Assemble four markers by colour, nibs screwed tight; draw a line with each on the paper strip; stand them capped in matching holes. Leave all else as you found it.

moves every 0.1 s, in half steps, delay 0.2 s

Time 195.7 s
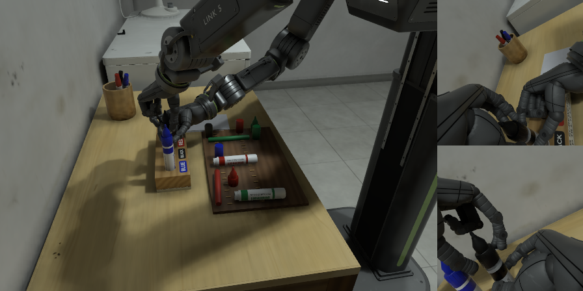C532 R471593403480533408402500521007t516525605i516552605m506537553r491536547l482535543e551572495 L471583401501600500580499440026t513481604i520441606m505442605r492466552l482467547e537497347

L497494496519368503500l500500501
L497494496515388506500l500500501
L500496500511428505500l501501501
Ll500500501e495512509
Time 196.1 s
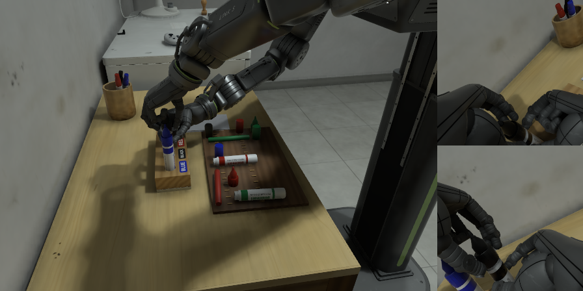C532 R471593402480533408402500521007t516525605i516552605m506537553r491536547l482535543e551572495 L471583401500599511600499504026t513480604i520441606m505442605r492466555l482467549e539505344

hold
hold
hold
L500498500498504499500t500497500i500504499m500502500
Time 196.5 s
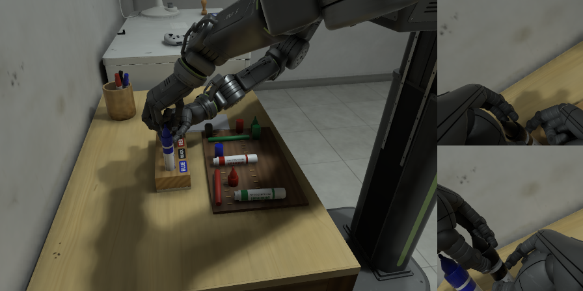C532 R471593403480533408402500521007t516525605i516552605m506537553r491536547l482535543e551571495 L471582401496599514597501526026t513480604i520441606m505442605r492466555l482467550e538509345

L502498501498508499500t500495500i500507499m500505500
L502498501498514499500i500506500
L502498501496526500500t500501500i500504500m500505500
L501498503491558500500i500505500m500505500e505480491
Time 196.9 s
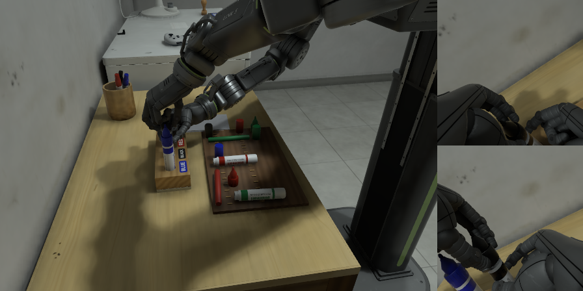C532 R471593403480533408402500521007t516525605i516552605m506537553r491536547l482535543e551571494 L471582401496599513597500523020t513477605i520446605m505445605r492466555l482467550e538509345

L501500503487592500500i500499500m500505500
L503500504484604501500m500503500e495450502
L503498504487602504500t500493498i499503499m500500499
L501496503488592505500t501488497i499507498m500503498r500500498l501500498
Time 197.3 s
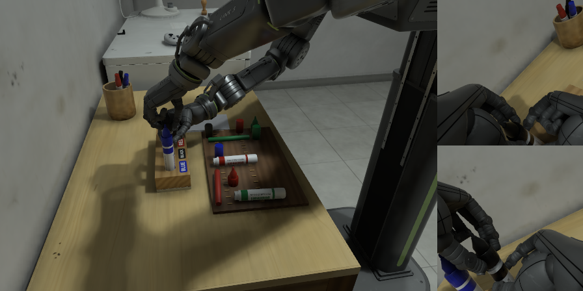C532 R471593403480533408402500521007t516525605i516552605m506537553r491536547l482535543e551571494 L471583401501600508599500487018t513479605i520447606m505450605r492466555l482467550e539506344

L499496502489586508500t501486496i499509497m500505497e496492507
L499496502490582511500r500500498
L504498502493582510500t501488497i499508498r500500498l500500498
L506498501494594512500r500500498
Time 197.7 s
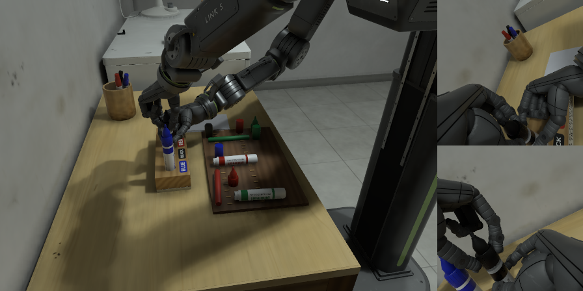C532 R471593403480533408402500521007t516525605i516552605m506537553r491536547l482535543e551571495 L471583401500600500578499438014t513476604i520447605m505450604r492466553l482467548e537498346

L506498501493610514500r500500498l500500498
L506498501495626518500r500500498l500500498e494572529
L507498499499632520500
L507498499503634520500i498509497r500500498l500499498
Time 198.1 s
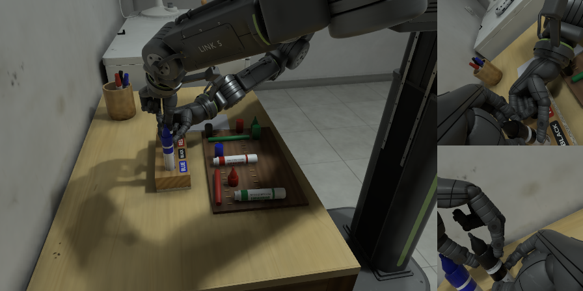C532 R471593403480533408402500521007t516525605i516552605m506537553r491536547l482535543e551571495 L471583401494600496542499409014t513476604i520447606m505450604r492466551l482467546e539511344

L505498498506634519500e459528594
L504498500506604514500t502489497r499499498
L504498500504562509500
hold
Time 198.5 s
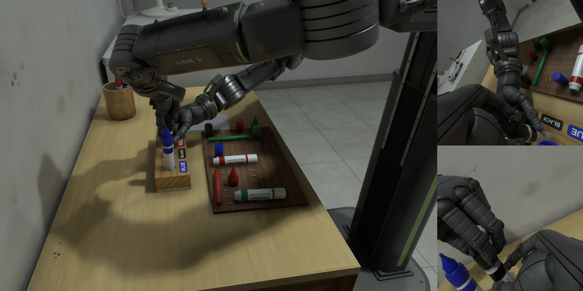C532 R471593402480533408402500521007t516525605i517552605m506537553r491536547l482535543e551572494 L471583400483598508458500409014t513476604i520447606m505450604r492466549l482466544e535519354

Lt501488497r500499499l500499499
hold
hold
L502498501498488499500t501492498i499506498m500503499
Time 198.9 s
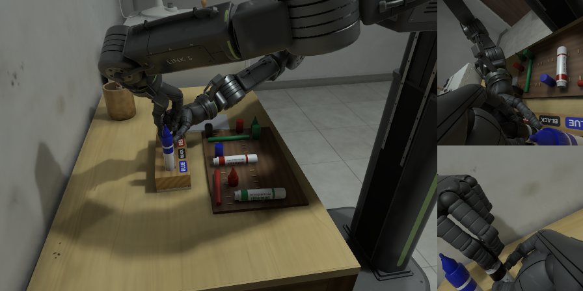C532 R471593402480533408402500521007t516525605i517552605m506537553r491536547l482535543e551572494 L471583401482597513442500418014t513476604i520447605m505450604r491465548l482465543e532520360

L501498503497470496500t500498500i500501500m500501500
L501498503495436493500t500501500i500499500m500499500e522490448
Rt501521493i499482493 L501498503495402488500t500501500i500499500
L503496504497380483500t501502500i500498500m500498499
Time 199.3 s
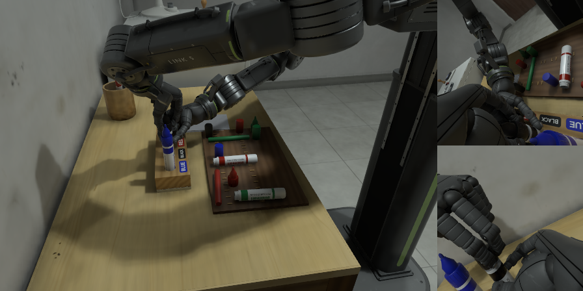C532 R471593402480533408402500521007t516525605i517552605m506537553r491536547l482535543e551572494 L471583401482598510451500413016t512477604i520447606m505449605r492464547l482465543e533520359

L503496504500370482500t501503500i500498500m500498499e531460435
L501496503505368482500i500497500m500498499
L501496503508372484500t500501500e503420477
L501496503513384488500
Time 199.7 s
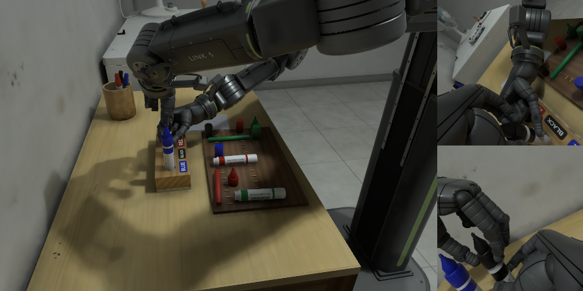C532 R471593402480533408402500521007t515526605i513553605m506537553r491536547l482535543e551572495 L471583401488599498506499400021t513478604i520444606m505445605r492464547l482465543e538516347

L501496503514402491500m500501500
L504496502514414491500e490438515
L506498501514408491500i500499500m500498501r500501504l500501503e503500495
L504498500515392492500r500501503
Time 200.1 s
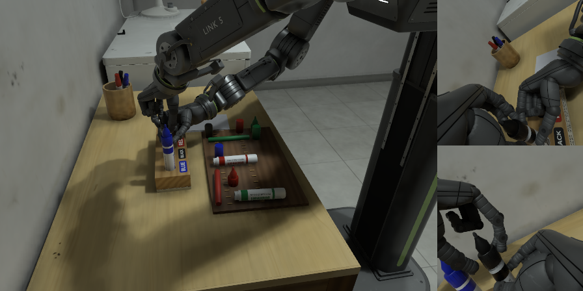C532 R471593403480533408402500521007t515526605i513553605m506537553r491536547l482535543e551572495 L471583401498600498569500427024t513480604i520442606m505444604r492464547l482465543e538501345

L499496497517376497500m500498500r500500503
L496494495519368503500r500500502l500500501
L496494498516392504500l500500501
Rt502519493 L500496500511432505500r500501503l500500501e493524514
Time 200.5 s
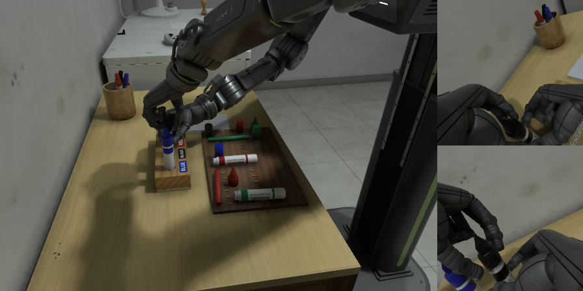C532 R471593402480533408402500521007t514526605i513553605m506537553r491536547l482535543e551572495 L472583401502600508599499487025t513480604i520441606m505442605r492465551l481466546e539504343

Ll500500501
Lr500501502l500500501
Lr500500502l500500501
Ll501501503
